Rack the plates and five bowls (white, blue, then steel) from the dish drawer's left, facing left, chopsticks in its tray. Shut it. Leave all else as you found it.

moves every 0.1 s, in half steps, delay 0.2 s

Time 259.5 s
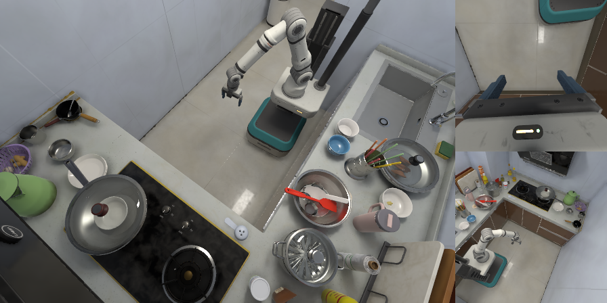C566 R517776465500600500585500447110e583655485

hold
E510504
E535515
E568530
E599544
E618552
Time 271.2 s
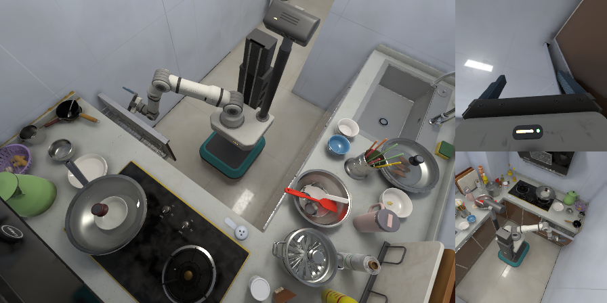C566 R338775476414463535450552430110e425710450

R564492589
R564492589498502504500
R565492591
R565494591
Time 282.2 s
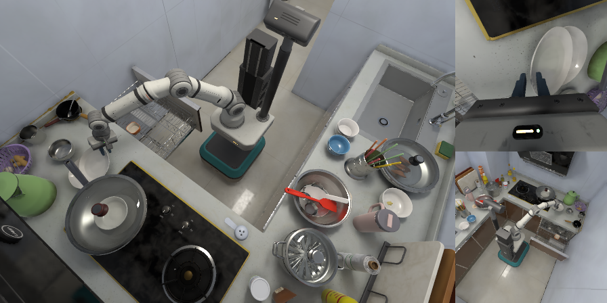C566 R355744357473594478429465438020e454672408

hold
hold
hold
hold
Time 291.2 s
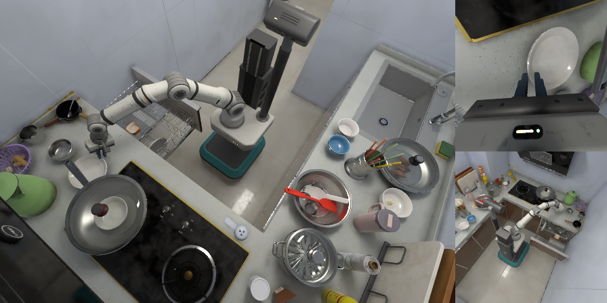C566 R349748352468591472431458441013e451676406

R500502500
hold
hold
R496508498
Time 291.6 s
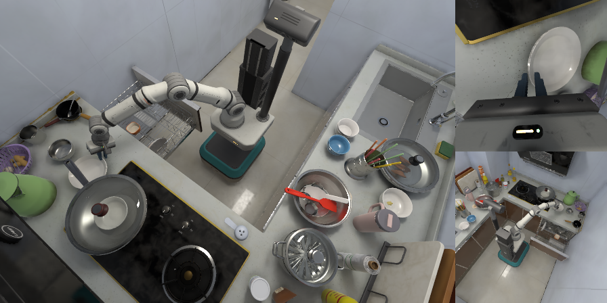C566 R349749352468591472431457441013e451676406

R494518495
R491522492
R491520492
R491518494
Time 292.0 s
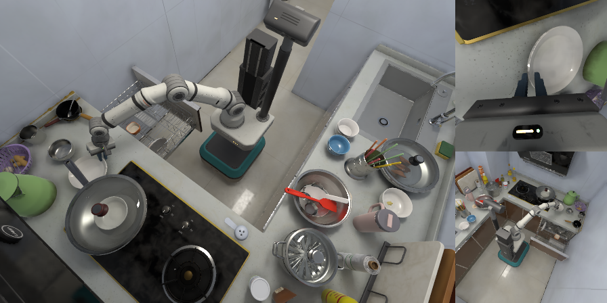C566 R348753350468591472431458441013e450678405

R494516495
hold
R500502500
R500500500502500499487
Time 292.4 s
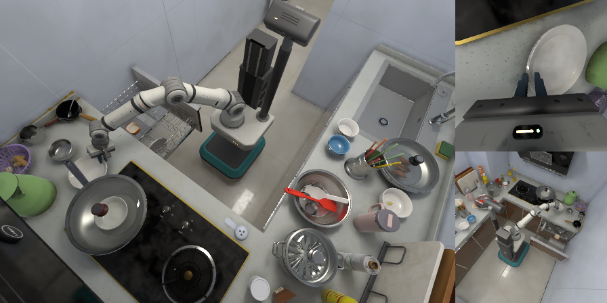C566 R346756350468591472431458441013e448680404

hold
R500500500
hold
hold
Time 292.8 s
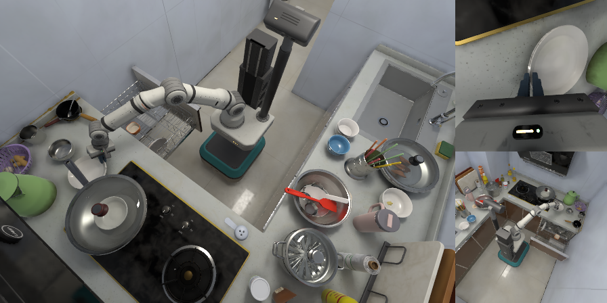C566 R347756350468591473431458441005e448681404

R498500501500500500500
R500498503
R502488503
R506478505
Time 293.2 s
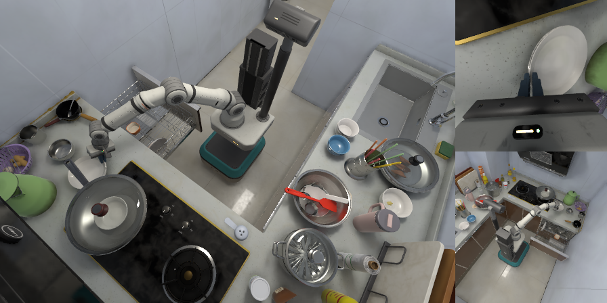C566 R346755350468591472432458440004e448680404

R508468507
R510466510
R514464512
R519466516
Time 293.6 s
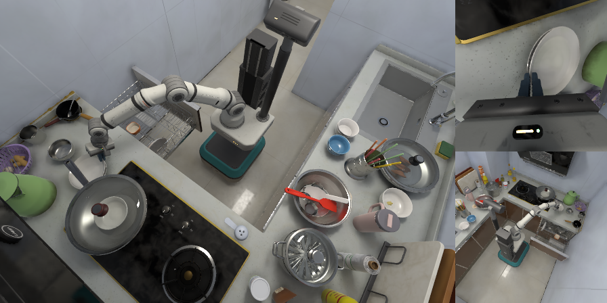C566 R348749351468591473431458441004e450677405

R523478520
R528490524
R528496524
R524500519498500501517
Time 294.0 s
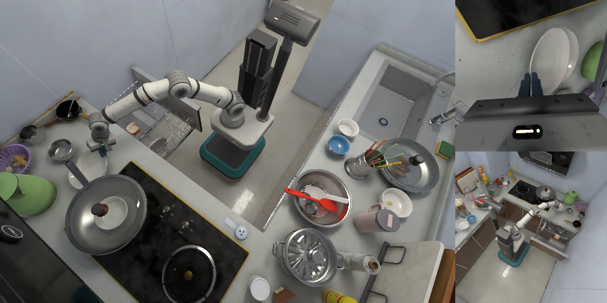C566 R353745356468591473431458441003e455672408

R514502512
R506502505
hold
hold
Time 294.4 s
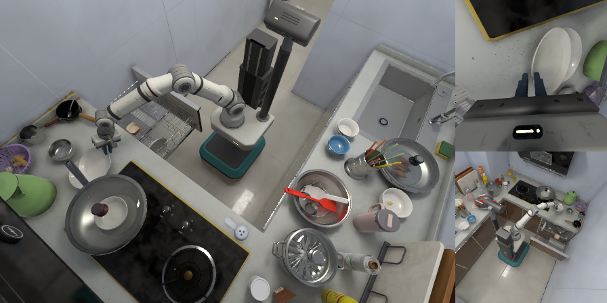C566 R356745358468590472432457441021e458668410

hold
R496500498502500496500
R493502498505500494500
R492504496507500492500
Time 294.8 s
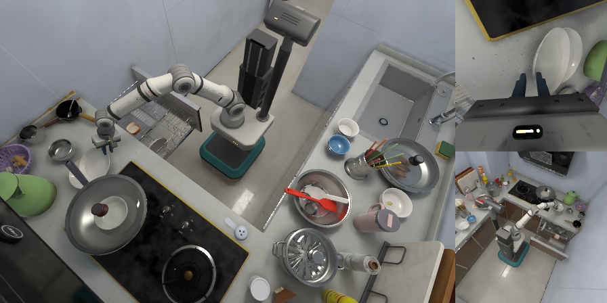C566 R356745358469591473431459441020e457669410

R494502495507500492500
hold
hold
hold
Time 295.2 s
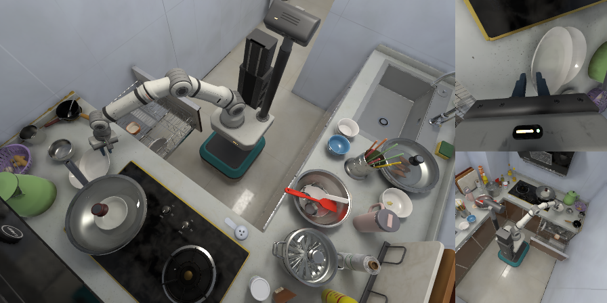C566 R354746357473594477429465439020e454673408

R500500500500500500480
R500500500
hold
hold
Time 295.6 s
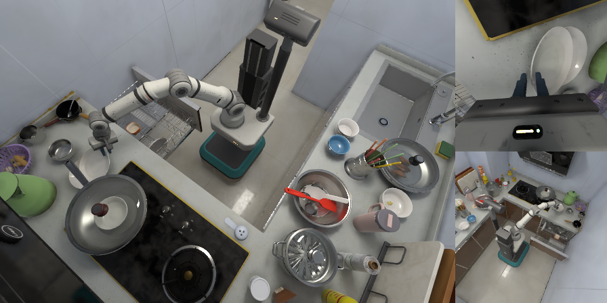C566 R354746357473593477429465439005e454673408

hold
hold
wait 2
R504482505503498500500
R507464510506496501500
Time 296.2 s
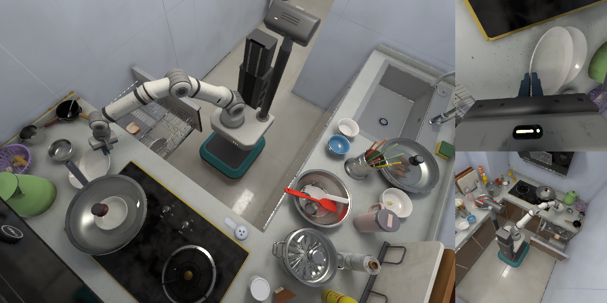C566 R354746357473594477429465439003e454673408

R512446516507492502500
R519436526510488503500
R529436546519480506500
R541442565528472507500
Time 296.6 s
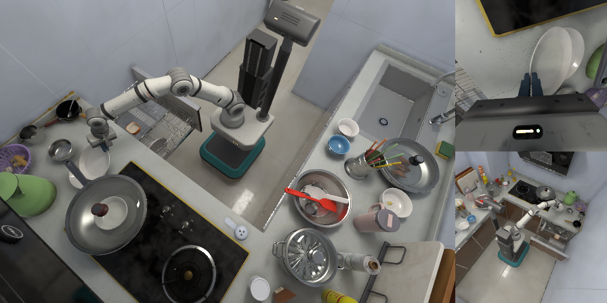C566 R357736360474595481433468433003e457669409

R549456579532468506500
R551466585535466507500
R553470585536464508500
R555470584536464508500
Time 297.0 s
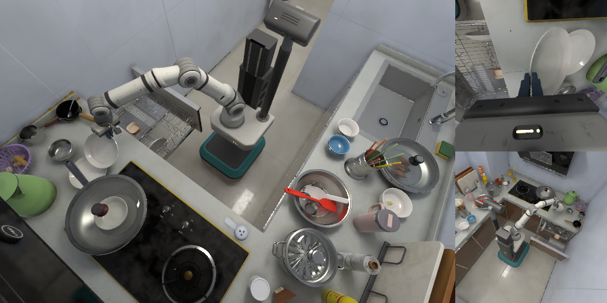C566 R366727376473596497452484414003e468660414

R555470581538464507500
R554470579538464507500
R555472577538464507500
R558472574538464507500
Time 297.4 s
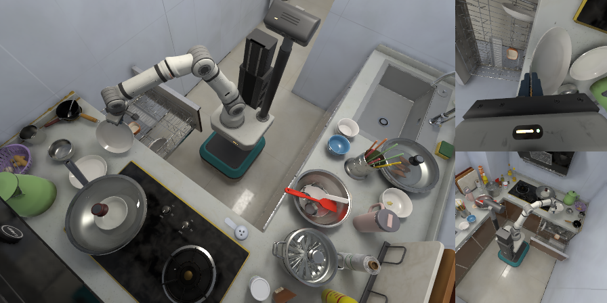C566 R378721394466593516477509403003e483651421

R557474570538464507500
R555480564535464507500
R548496554535464507500
R541512542538464507500
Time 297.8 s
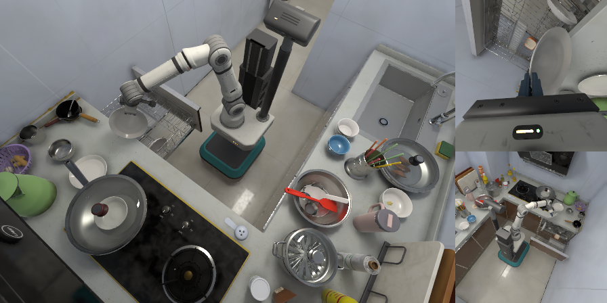C566 R391715410454583532505538408003e499646428

R533532528538464507500
R525550516538466507500
R518570504536466505500
R512586493536466505500
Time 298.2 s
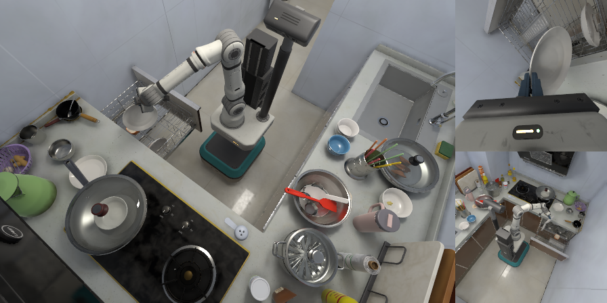C566 R397722416442572539523560424003e508644431

R509598488534468505500
R506604485531470505500
R502602486522478503500
R498590487511488502500
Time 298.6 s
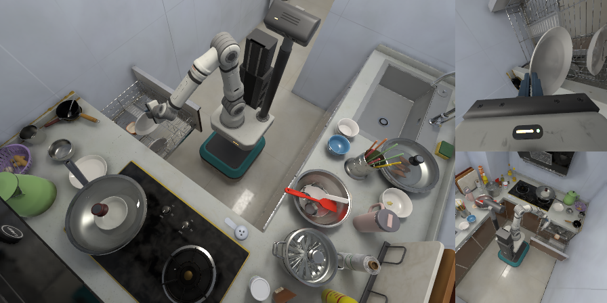C566 R400746413429558540537579451003e500646426

R496566491
R498542494
R499518496
R499504498501498502500
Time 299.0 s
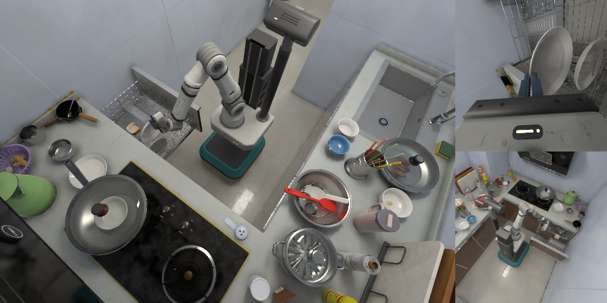C566 R399759411428557540538580454003e489650418

hold
hold
hold
hold
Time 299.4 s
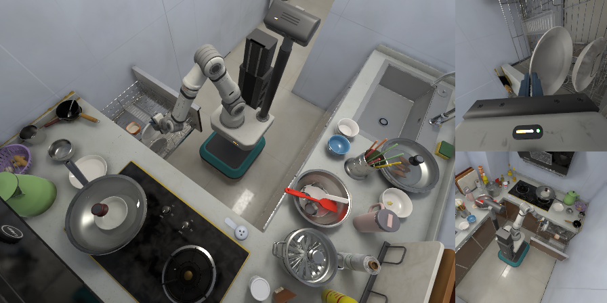C566 R399759411427556539538581455003e488650417

hold
R500496500
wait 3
R499514496
R498530487501502502500
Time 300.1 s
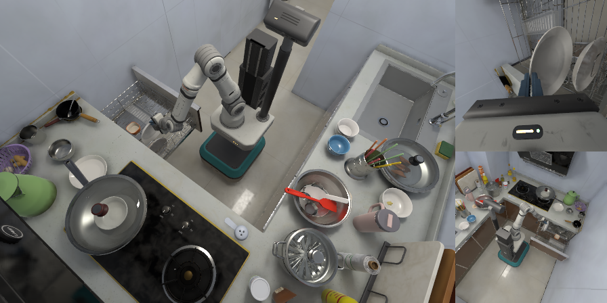C566 R399759411427556539538581455003e488650417

R494544479
R493550478501500502500
R490548477
R487542472
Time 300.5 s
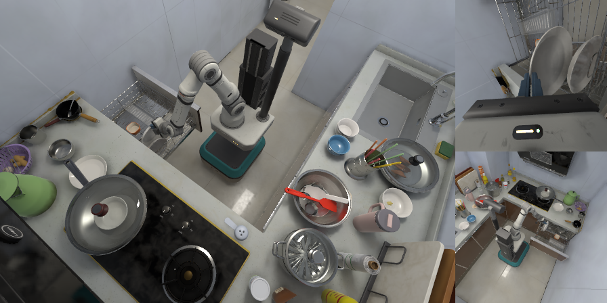C566 R398768407427556540537581455003e480655411

R486538471
R487538472
R489534478498500501500
R491532484
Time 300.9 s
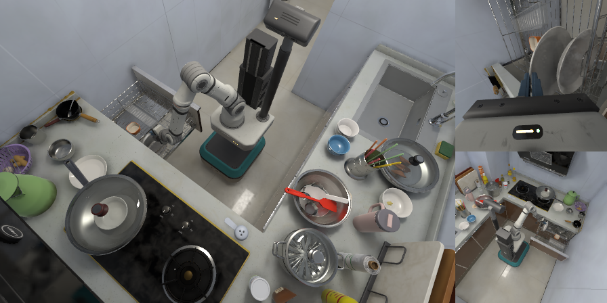C566 R395777401427556540537581455003e472661403

R491530492499500498500
R492530496498500497500
R494528499
R496528501498500497500
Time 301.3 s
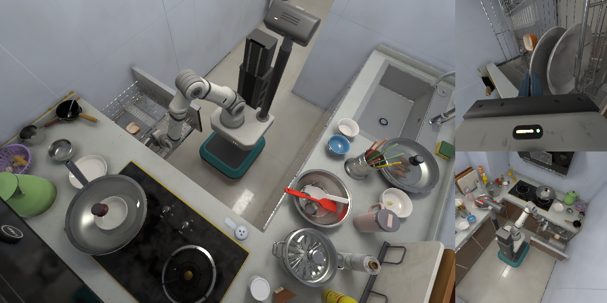C566 R393784399428557539538580454003e467666399

R494524499
R494522502498500497513
hold
R497498502
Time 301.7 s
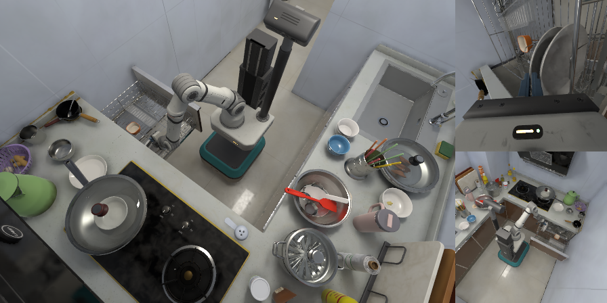C566 R391791399430560538541578453004e463669398

R497498502
R497500502
hold
hold
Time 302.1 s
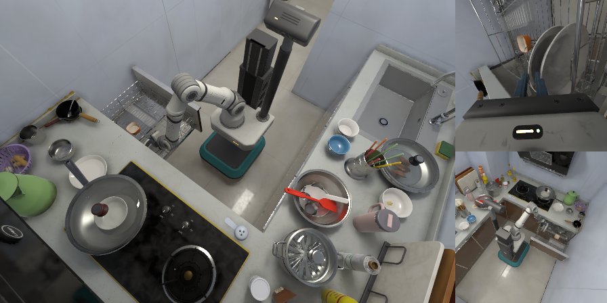C566 R391790400430560538541578452016e464669399

R512490493
R526476488
R538456484493504500500
R541442485484510499500
R534434489472518496500
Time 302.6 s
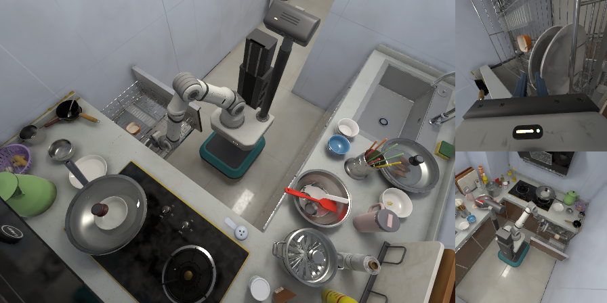C566 R395785398430560538540577451016e469665400

R522432499462526493500
R514430502458530494500
R513430500456530495500
R512430499455530493500
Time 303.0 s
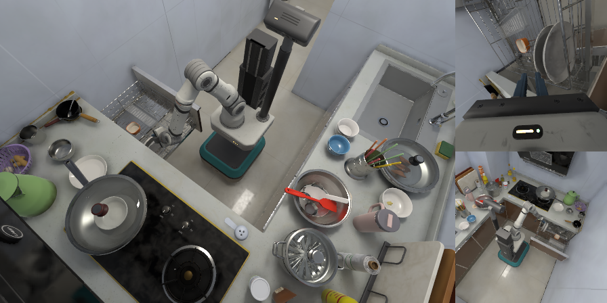C566 R400772396437570534533563430016e483654411

R509432498455530493500
R501438492456528495500
R492446486458528494500
R480454477457530492500
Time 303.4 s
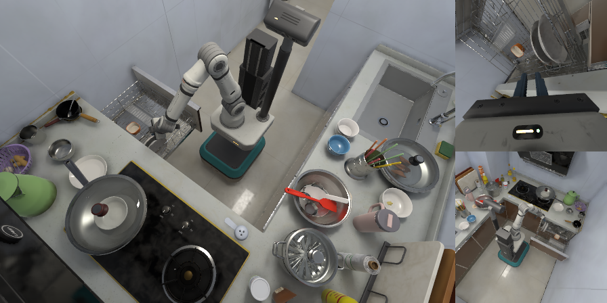C566 R403757396446582521517535408016e495647422

R469460468455530493500
R457468459456530495500
R447476452456530495500
R437486445455530493500
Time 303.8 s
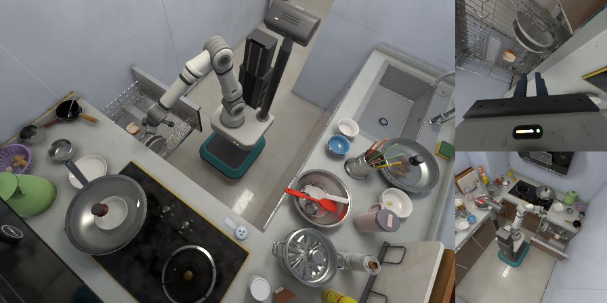C566 R397747390453588505496503400016e495647425

R426490441455528493503
R421492437456528495500
R419492435456530495500
R419490435456530495500
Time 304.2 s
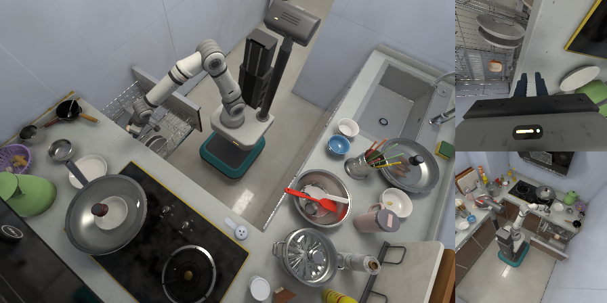C566 R383744379456589486474472408019e484651421

R419492435456528495500
R419494435456528495500
R421500437456528495500
R432522446465522496500
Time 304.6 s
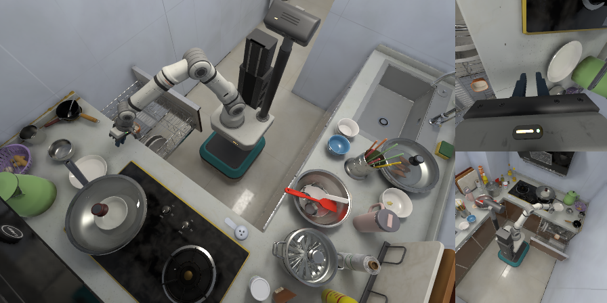C566 R363742363454582466451445432019e470658416

R449544458476516498500
R468548474
R485538486496502501500
R496520495
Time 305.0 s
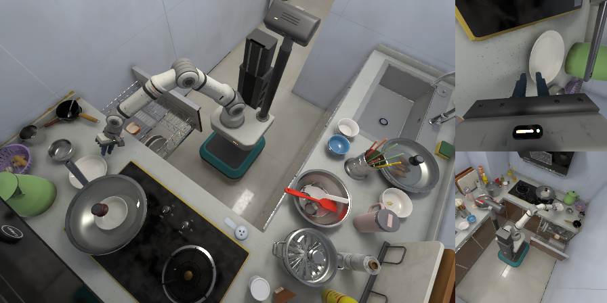C566 R352748354451576458443435450019e459667412

hold
hold
hold
hold
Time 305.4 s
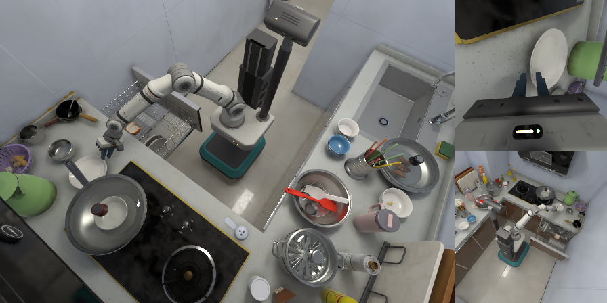C566 R351752353451575457443434451019e458668411

R500500500
R500502500
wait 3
R494508495
R487518490
R483524488
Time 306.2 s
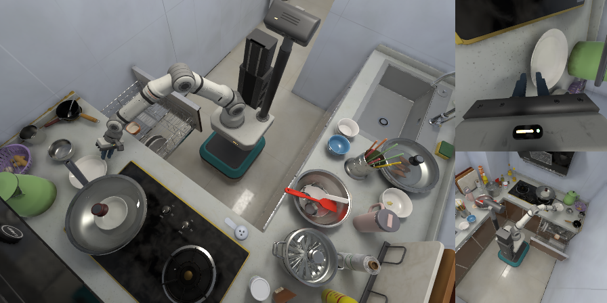C566 R351752353451575457443434451019e457669411

R484522489
R487518490
R490514490
R494508495
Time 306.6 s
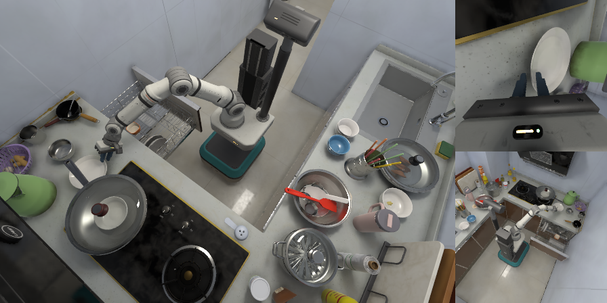C566 R347757351451576457443435451019e454673409

hold
hold
R500498500500500500481
hold
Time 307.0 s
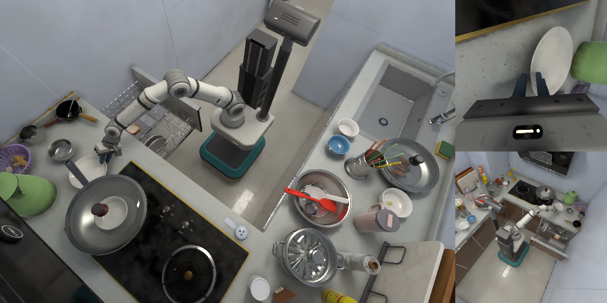C566 R346759350451575457443434451019e453674408

hold
hold
R501502502
hold
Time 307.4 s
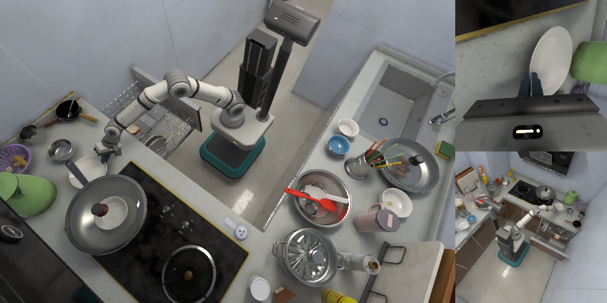C566 R346758350451575457443434451004e453674408

hold
R505484506503498500500
R510464513507496500500
R513442520510494503500
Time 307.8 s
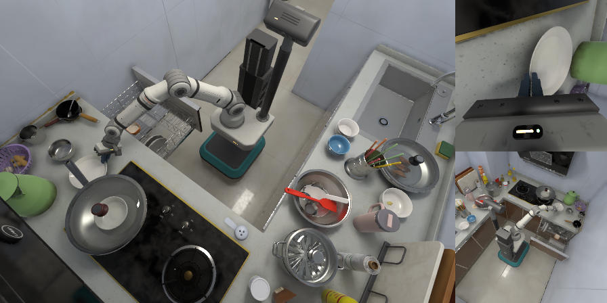C566 R346758350451576457443434450003e453673408

R519430528514490505500
R528430551522484506500
R539436573530480507500
R549446593538474507500
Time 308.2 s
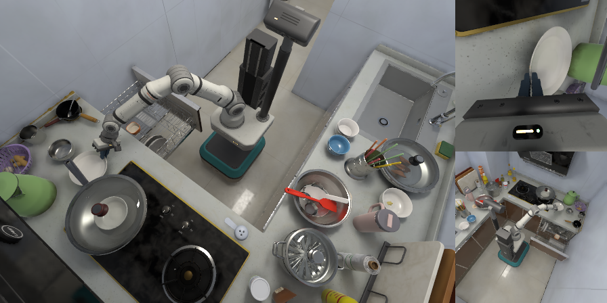C566 R350747355453580462447440440003e460666412

R555452601543472508500
R556456605545470507500
R556456603545470507500
R557456600546470508500
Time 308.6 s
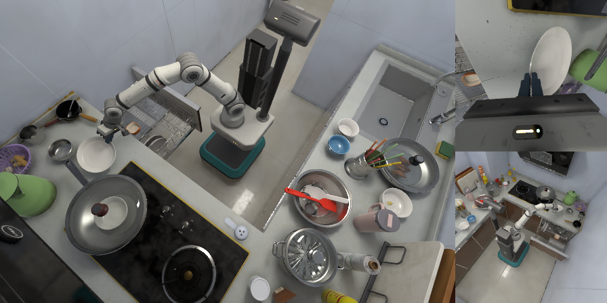C566 R360736375455587478463460416003e473656420

R559454596546470508500
R559454593545470507500
R558456589545470507500
R559458586545470507500
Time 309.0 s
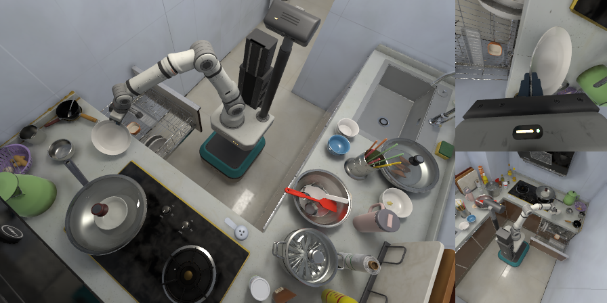C566 R373726396454589498485490402003e488649426

R557462580545470507500
R551478569545470507500
R545496554546470508500
R535518537548468507500
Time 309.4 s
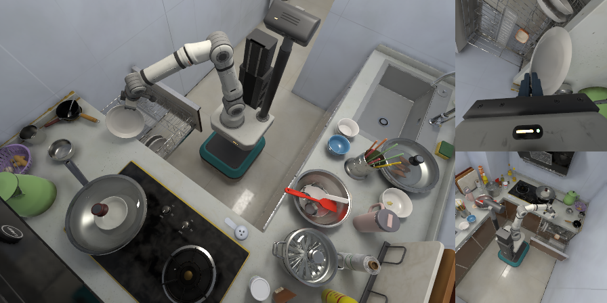C566 R385718414449584517507524403003e503645432

R524538522546468505500
R515560506546470505500
R509576496545470507500
R505592486544472505500
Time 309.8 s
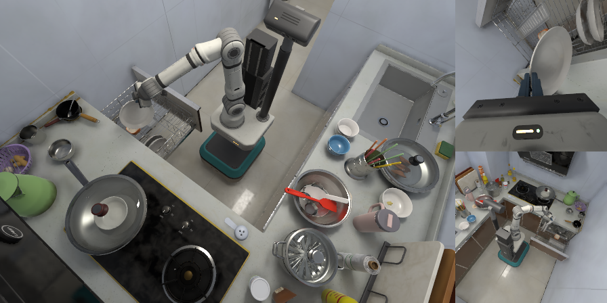C566 R391723422439572532526556422003e507644432

R501604484538474504500
R497606482530480503500
R496596485518488501500
R496574488508494501500
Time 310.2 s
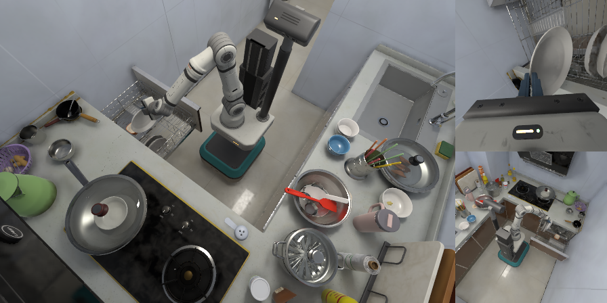C566 R392745419429559539536578449003e494647424

R497548492
R499520498
R500504500
hold
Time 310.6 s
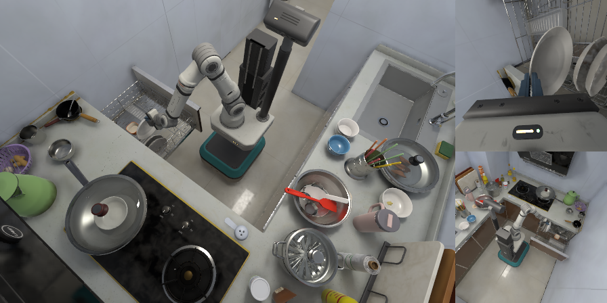C566 R392759417428556540538581455003e484651419

hold
R498514494
R496530488501500502500
R493544480
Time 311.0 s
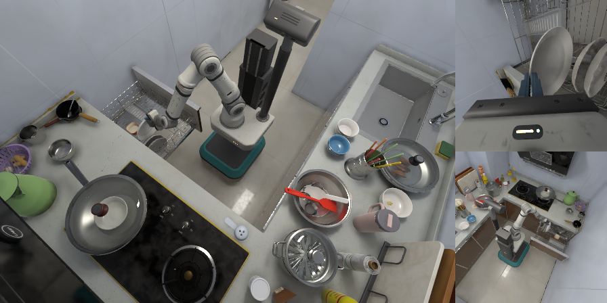C566 R391759417428557540538581455003e483652418

R492548479500500503500
R489546476500500503500
R487542472
R486538471
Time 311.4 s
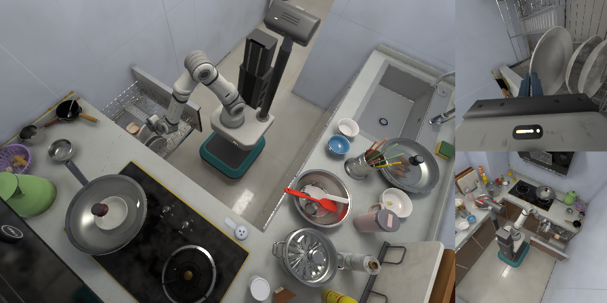C566 R390769413427556540537581455003e474657412

R487538472
R489536478
R491532484499500498500
R491530492
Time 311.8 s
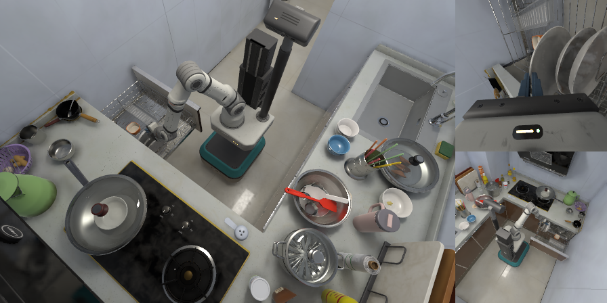C566 R387778407427556540537581455003e467664405

R492528496499500498500
R494528499498500497500
R496526501498500497500
R496526501498500497500
